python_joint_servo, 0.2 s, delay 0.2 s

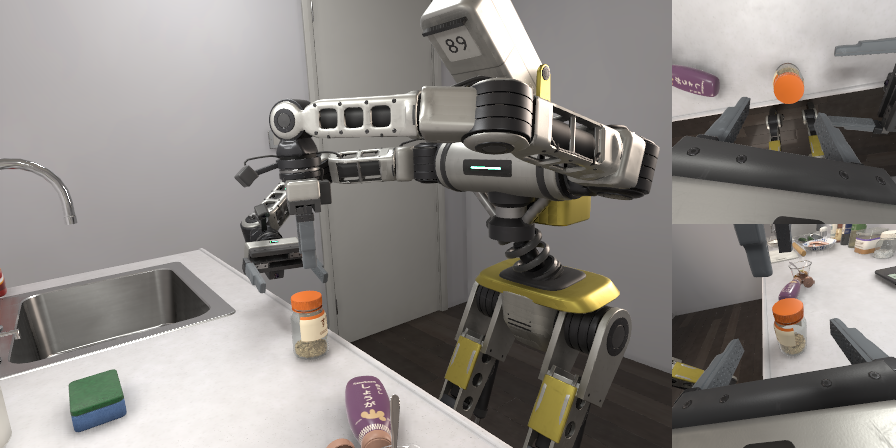R joints 91 51 -112 86 -1 48 -108, 504 -106 106, 8 96 -28, 99 -7 8, 110. L joints 109 0 -101 56 -68 93 -149, 514 -18 176, 0 0 -100, -40 -92 0, 82. Torso joints 366. Camera 832 612 366, -50 -84 -20, -85 52 -8
right.servo_j([1.590, 0.886, -1.952, 1.499, -0.019, 0.834, -1.887])
right.gripper.move(0.110)
left.servo_j([1.911, 0.008, -1.756, 0.983, -1.191, 1.615, -2.600])
left.gripper.move(0.082)
torso.move(0.366)

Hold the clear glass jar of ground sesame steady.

right.servo_j([1.483, 0.897, -1.885, 1.548, 0.071, 0.712, -1.915])
left.servo_j([1.899, -0.029, -1.791, 0.945, -1.177, 1.588, -2.650])
left.gripper.move(0.079)
